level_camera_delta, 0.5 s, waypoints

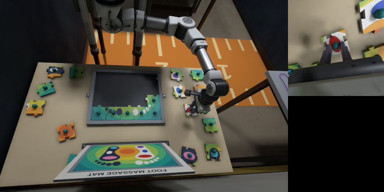R 343 682 271, -1 100 -1, 3 1 100, 27. Base. Camera 711, 11 89 43, 99 -12 0

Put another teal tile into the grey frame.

R496480500500500500473 B500500500
